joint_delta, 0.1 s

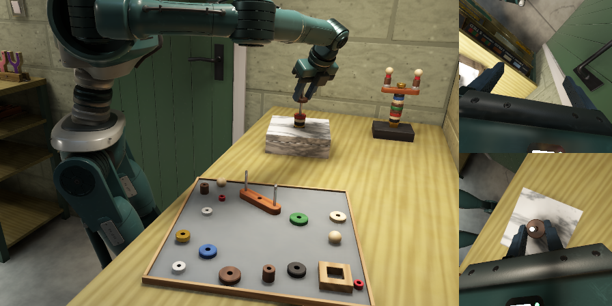R joints 90 15 -100 57 -56 70 -72, 560 -9 157, -14 48 -86, 96 29 0, 32. L joints -5 111 21 122 115 -91 37, 330 350 305, 0 0 -100, 0 100 0, 110. Torso joints 460. Base. Camera 220 -1041 436, 11 91 -40, 99 -12 1

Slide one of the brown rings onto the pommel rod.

R473493495488490482486468 L501499500500500499500500 B500500500
